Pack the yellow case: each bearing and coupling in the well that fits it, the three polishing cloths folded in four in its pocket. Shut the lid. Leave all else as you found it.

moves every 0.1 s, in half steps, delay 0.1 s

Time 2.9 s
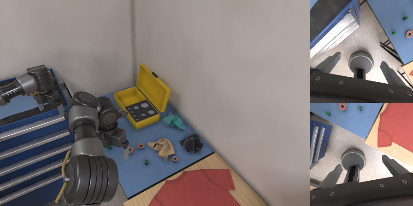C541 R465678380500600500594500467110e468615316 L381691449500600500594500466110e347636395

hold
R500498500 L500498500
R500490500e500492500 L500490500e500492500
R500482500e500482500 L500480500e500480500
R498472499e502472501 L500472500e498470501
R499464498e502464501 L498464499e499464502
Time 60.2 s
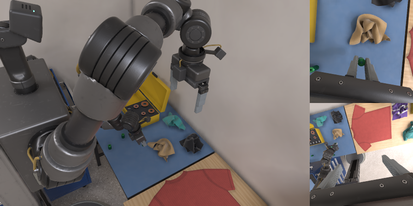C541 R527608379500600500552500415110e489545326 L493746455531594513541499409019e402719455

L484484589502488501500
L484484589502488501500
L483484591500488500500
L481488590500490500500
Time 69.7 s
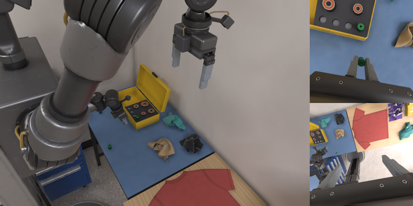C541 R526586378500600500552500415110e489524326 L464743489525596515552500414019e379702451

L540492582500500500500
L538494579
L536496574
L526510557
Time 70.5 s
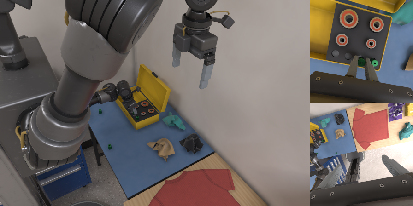C541 R527586379500600500552500415110e489524326 L476747513525596515552500414019e397698463

hold
hold
hold
hold
L502504501
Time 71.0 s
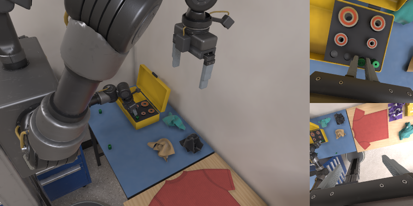C541 R527586378500600500552500415110e489524326 L476749512525596515552500414019e397698464

L502508501
L502508501
L500508500
L500508500
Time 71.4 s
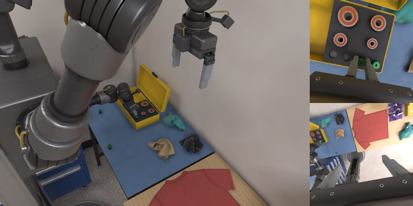C541 R527586379500600500552500415110e489524326 L476750513525596515552500414019e397698465

L500506500
hold
L500500500
hold
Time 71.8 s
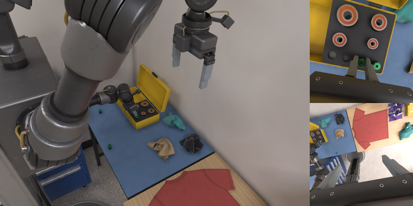C541 R527586379500600500552500415110e489524326 L476751513525596515552500414019e396698465

hold
L500500500500500500509
hold
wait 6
L497474497499500502500
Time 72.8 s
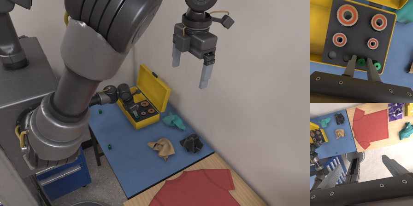C541 R527586379500600500552500415110e489524326 L476751513525596515552500414028e396698465

L490448491497500503500
L477446469496500505500
L464466442496500505504
L456486426
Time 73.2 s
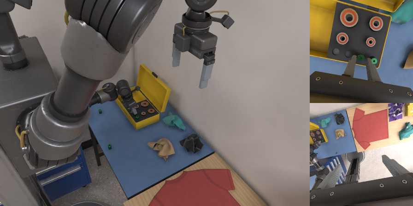C541 R527586379500600500552500415110e489524327 L474743510523596514552500414028e397698461

L452500418500500500505
L448508417
L448510417
L451508420
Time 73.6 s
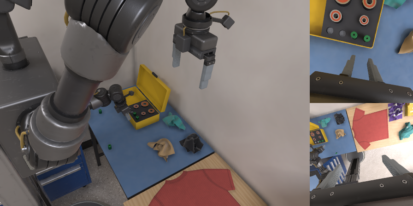C541 R527586378500600500552500415110e489524327 L465742494523596514552500414034e386701451

L452510418499500502504
L454512419
L454516419
L453524423
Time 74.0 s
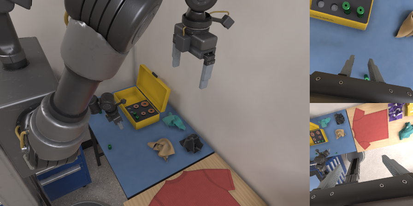C541 R527586378500600500552500415110e489524327 L454744475522597514552501415038e366701450

L454534427
L458546433
L465556440
L477562463
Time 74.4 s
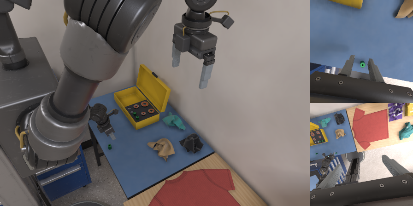C541 R526586378500600500552500415110e489524326 L446750462522597514552501415038e357699461

L490564485
L499556496e514494525
L501542498
L502522501
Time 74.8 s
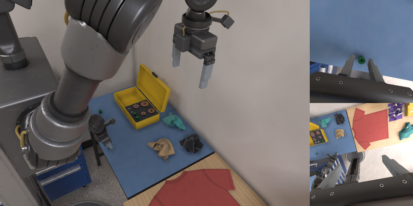C541 R527586379500600500552500415110e489524326 L443764457522597514552501415038e359696474

hold
hold
hold
L500500500500500500497
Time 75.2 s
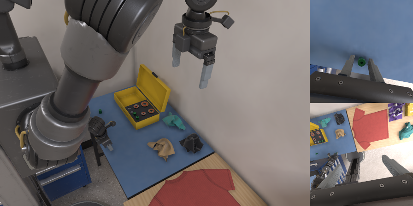C541 R526586379500600500552500415110e489524326 L443766457522597514552500414038e359696474

hold
hold
L500498500500500500497
hold
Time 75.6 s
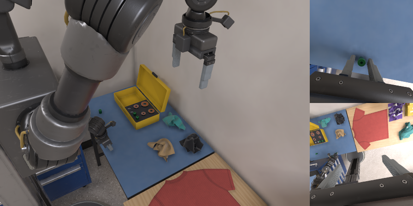C541 R527586379500600500552500415110e489524326 L443766457522597514552500415031e359696474

L500500500500500500497
hold
L500500500500500500497
hold
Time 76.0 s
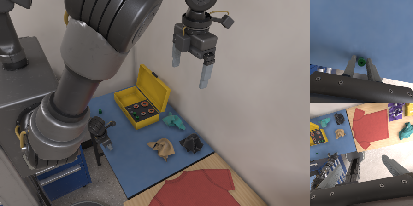C541 R527586379500600500552500415110e489524326 L443766457522597514552500415025e359696474

L500500500500500500497
hold
L500500500500500500497
hold
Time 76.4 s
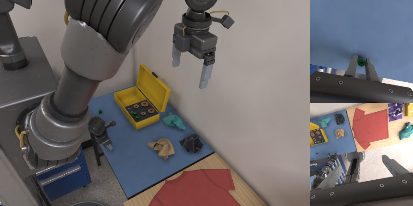C541 R527586379500600500552500415110e489524326 L443766457522597514552500415019e359696474

L500500500500500500497
hold
L500500500500500500497
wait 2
L501476504
L504450509
L509434521
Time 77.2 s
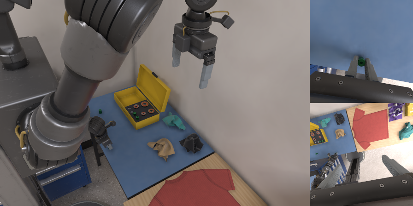C541 R527586379500600500552500415110e489524326 L443763458522597514552500415019e357696472

L512434539
L516448561
L521464574
L525474584
